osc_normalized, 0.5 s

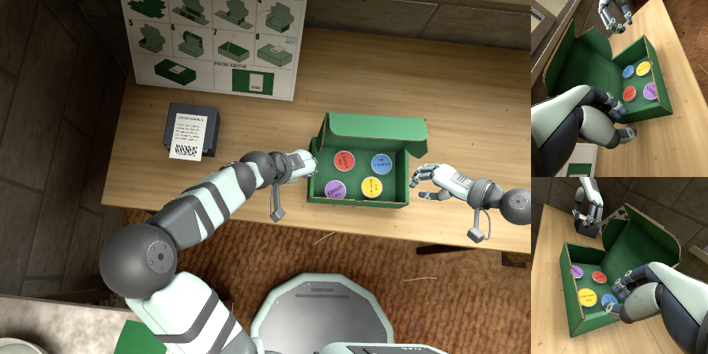R 443 -123 134, -5 40 -92, 76 61 23, 16, tips 12 25 104, 18 54 105, 3 54 105, -11 54 102. L 464 146 137, -2 0 -100, -48 88 1, 23, tips 13 -23 104, 18 -57 105, 4 -59 105, -10 -59 102. Base. Camera 252 225 1040, 22 -1 -97, 2 -100 1

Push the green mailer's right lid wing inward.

[0.278, -0.290, -0.017, 0.448, 0.096, -0.323, 0.30, 0.005, -0.049, 0.000, 0.000, 0.044, 0.000, 0.000, 0.043, 0.000, 0.000, 0.044, 0.000, -0.050, -0.361, -0.055, 0.021, 0.003, -0.015, 0.66, 0.000, 0.015, 0.010, 0.000, -0.005, 0.004, 0.000, 0.024, 0.004, 0.000, 0.031, 0.000, 0.000, 0.000, 0.000]
